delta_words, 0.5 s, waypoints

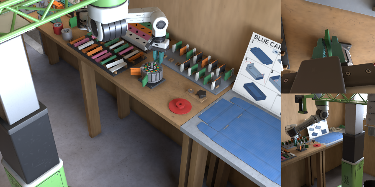R 77 1097 1525, 0 100 0, 91 0 -41, 18. Base. Camera 1161, -1 65 76, 100 1 0

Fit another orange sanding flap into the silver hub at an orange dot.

R right 3 up 22 cw 1 open 6 B500500500
